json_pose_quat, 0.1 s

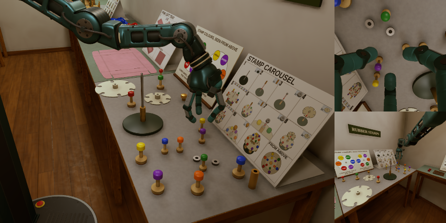R 686 -177 1032, 0 0 -100, -90 43 0, 42, tips 0 -29 153, 25 14 153, -25 15 152. Base. Camera 559 -897 1451, 3 87 -49, 100 -2 2
{"arm": {"position": [0.686, -0.177, 1.032], "rotation": [0.000, -0.532, 0.847, 0.001], "gripper": 0.042, "thumb": [0.000, -0.029, 0.153], "index": [0.025, 0.014, 0.153], "middle": [-0.025, 0.015, 0.152]}, "base": [0.000, 0.000, 0.000]}

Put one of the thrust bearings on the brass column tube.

{"arm": {"position": [0.686, -0.177, 1.007], "gripper": 0.041, "middle": [-0.026, 0.014, 0.152]}}
